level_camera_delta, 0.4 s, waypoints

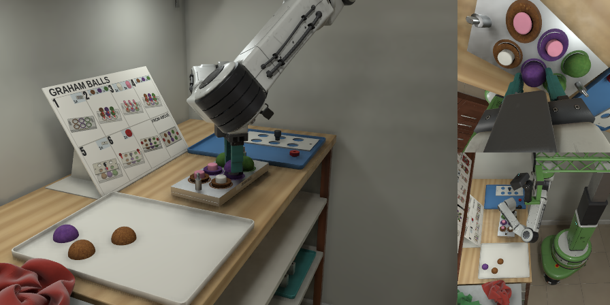R 9 388 1053, 0 100 0, -26 0 97, 49. Base. Camera 448, 0 32 95, 100 1 0

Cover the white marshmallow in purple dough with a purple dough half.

R500511500500500500496 B500500500
